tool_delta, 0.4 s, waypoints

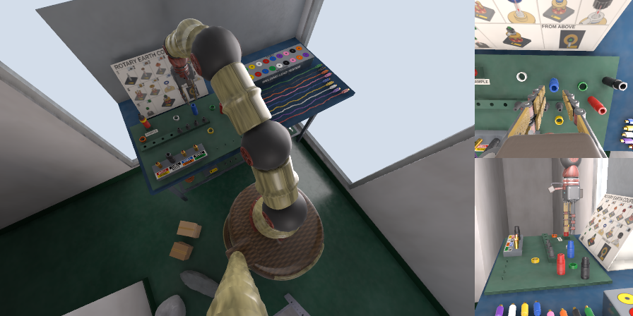R -245 733 683, 0 100 0, 84 0 54, 40. Camera 1737, 0 91 41, 100 0 0

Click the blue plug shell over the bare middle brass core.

R502500554500500500500
